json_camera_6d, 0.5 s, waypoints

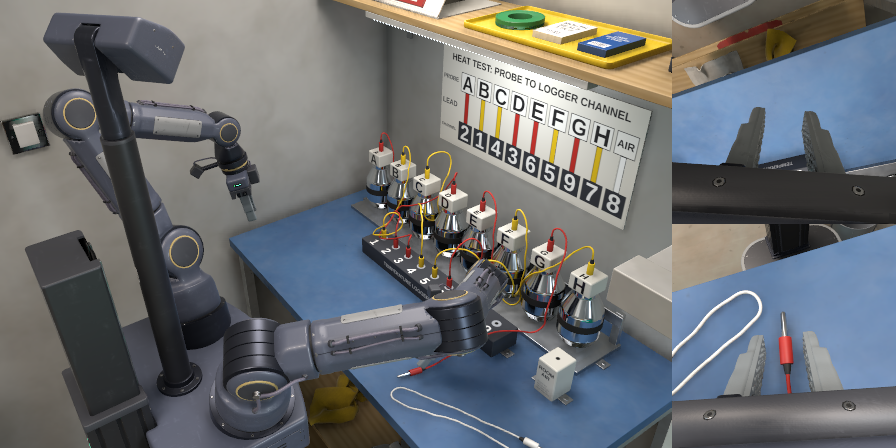R 183 288 1356, -60 77 23, -32 -49 81, 32. L -205 -30 1498, 22 81 54, -13 -53 84, 32. Base. Camera 1030, -5 -84 -54
{"right": {"position": [0.183, 0.288, 1.356], "rotation": [-0.733, -0.408, -0.544, -0.324, -0.494, 0.807], "gripper": 0.032}, "left": {"position": [-0.205, -0.030, 1.498], "rotation": [-0.967, 0.256, 0.012, -0.130, -0.527, 0.840], "gripper": 0.032}, "base": [0.000, 0.000, 0.000]}

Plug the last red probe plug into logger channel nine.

{"right": {"position": [0.183, 0.318, 1.374], "rotation": [-0.731, -0.407, -0.547, -0.328, -0.493, 0.806], "gripper": 0.025}, "left": {"position": [-0.205, -0.030, 1.499], "rotation": [-0.966, 0.257, 0.012, -0.130, -0.527, 0.840], "gripper": 0.032}, "base": [0.000, 0.000, 0.000]}
